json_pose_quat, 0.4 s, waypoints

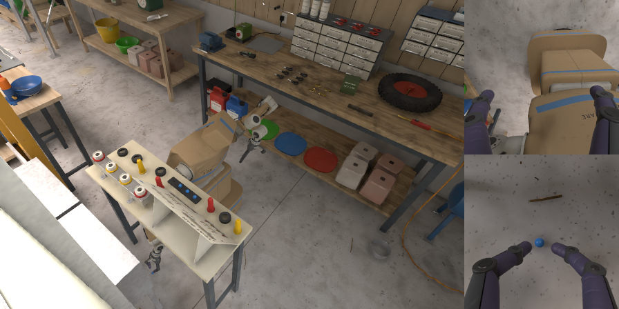R 104 -611 57, 0 -43 -90, -100 1 0, 26, tips 0 -21 146, 0 21 147. L 289 156 701, -27 0 -96, 0 -100 0, 126, tips 0 75 146, 0 -74 147. Base. Camera 932 -832 1962, -42 54 -73, 77 63 2
{"right": {"position": [0.104, -0.611, 0.057], "rotation": [0.158, 0.688, -0.691, 0.157], "gripper": 0.026, "thumb": [0.000, -0.021, 0.146], "index": [0.000, 0.021, 0.147]}, "left": {"position": [0.289, 0.156, 0.701], "rotation": [0.001, -0.991, 0.000, 0.135], "gripper": 0.126, "thumb": [0.000, 0.075, 0.146], "index": [0.000, -0.074, 0.147]}, "base": [0.000, 0.000, 0.000]}

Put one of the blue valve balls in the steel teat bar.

{"right": {"position": [0.106, -0.617, 0.011], "rotation": [0.159, 0.687, -0.691, 0.157], "thumb": [0.000, -0.022, 0.146], "index": [0.000, 0.020, 0.147]}, "left": {"position": [0.289, 0.157, 0.701]}}
